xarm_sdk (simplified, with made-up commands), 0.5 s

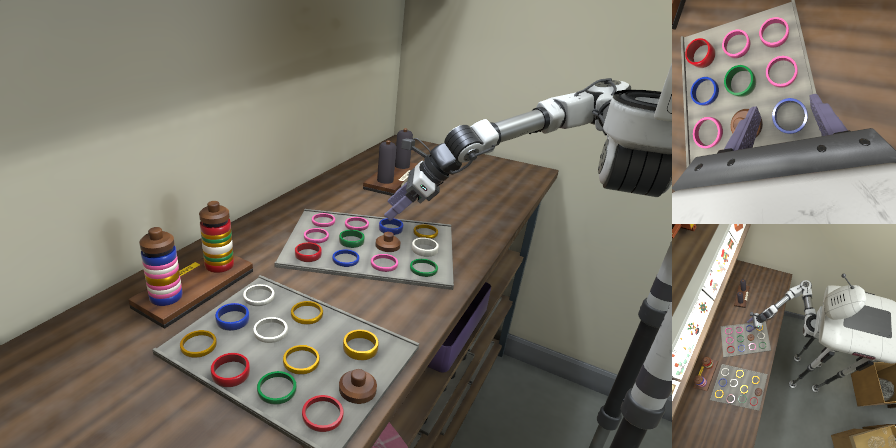R 703 -27 69, 59 25 -77, 38 -92 -1, 69. Base. Camera 241 943 588, 48 -74 -47, -83 -55 3
arm.set_servo_cartesian([703.0, -27.3, 69.2, -179.2, -39.8, 22.1])
arm.set_gripper_position(535)
base.move(0.0, 0.0, 0.0)

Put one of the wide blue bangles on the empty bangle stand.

arm.set_servo_cartesian([702.5, -29.2, 49.4, -179.3, -39.7, 22.1])
base.move(0.0, 0.1, 0.0)
